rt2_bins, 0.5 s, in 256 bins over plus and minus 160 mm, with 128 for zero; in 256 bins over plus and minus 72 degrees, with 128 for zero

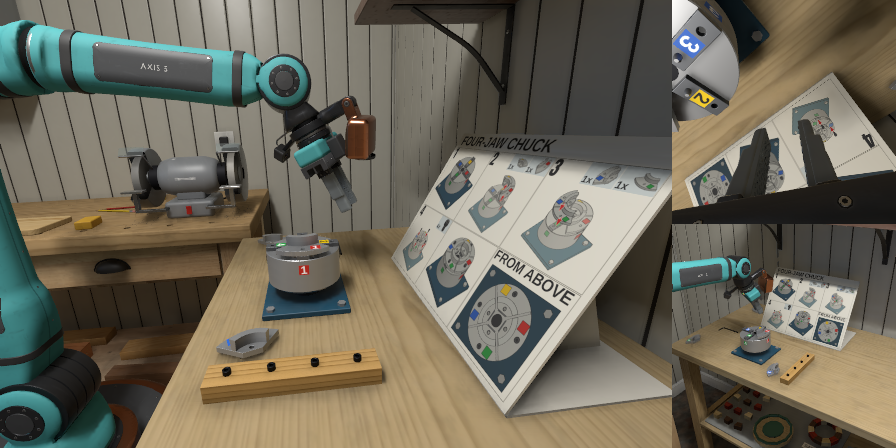R 681 26 1006, 43 -2 -90, 34 93 14, 27. Camera 646 -569 1134, 2 96 -28, 100 -3 -4

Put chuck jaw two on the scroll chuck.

0 193 204 102 128 134 79 192
